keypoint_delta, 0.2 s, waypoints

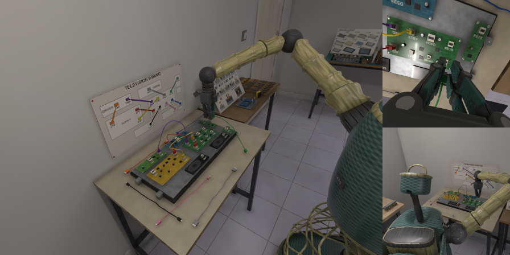R 64 562 960, 2 100 0, 61 -1 80, 13. Base. Camera 718, -4 55 83, 100 7 0

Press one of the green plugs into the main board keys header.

R493546508500499505494499498 B500500500
